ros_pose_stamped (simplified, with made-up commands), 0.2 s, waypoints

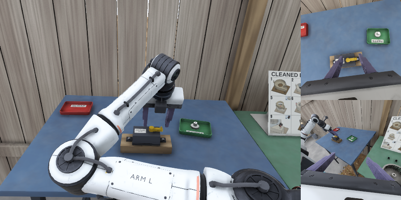R 334 -54 247, 31 78 -54, 77 -54 -33, 128. L 372 510 107, 39 16 -91, 37 -93 0, 64. Camera -232 334 520, 84 28 -46, 34 -94 6
right_pose: {position: {x: 0.3343, y: -0.0535, z: 0.2471}, orientation: {x: -0.812, y: -0.336, z: -0.332, w: 0.343}}
right_gripper: {position: 0.1280}
left_pose: {position: {x: 0.3718, y: 0.5098, z: 0.1070}, orientation: {x: -0.959, y: -0.182, z: -0.213, w: 0.042}}
left_gripper: {position: 0.0636}

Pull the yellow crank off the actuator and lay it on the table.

right_pose: {position: {x: 0.3342, y: -0.0535, z: 0.2472}, orientation: {x: -0.812, y: -0.336, z: -0.332, w: 0.343}}
left_pose: {position: {x: 0.3707, y: 0.5100, z: 0.0920}, orientation: {x: -0.959, y: -0.181, z: -0.213, w: 0.042}}
left_gripper: {position: 0.0566}
